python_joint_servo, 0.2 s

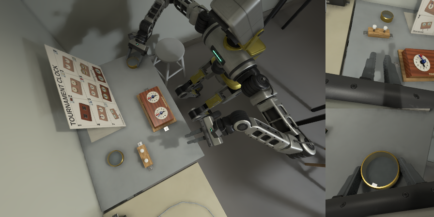R joints 94 82 -99 119 -101 36 11, 488 -277 820, 66 39 -64, 50 -86 0, 74. L joints 98 88 -75 133 -108 63 41, 445 297 956, 80 -14 -58, -18 -98 0, 17. Torso joints 227. Base. Camera 595 317 1578, -17 -29 -94, -89 45 2
right.servo_j([1.633, 1.436, -1.729, 2.081, -1.764, 0.621, 0.201])
right.gripper.move(0.074)
left.servo_j([1.716, 1.530, -1.311, 2.328, -1.878, 1.100, 0.723])
left.gripper.move(0.017)
torso.move(0.227)
base.move(0.000, 0.000, 0.000)

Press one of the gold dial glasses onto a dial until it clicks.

right.servo_j([1.702, 1.436, -1.755, 2.086, -1.731, 0.655, 0.196])
right.gripper.move(0.062)
left.servo_j([1.703, 1.532, -1.299, 2.329, -1.878, 1.099, 0.723])
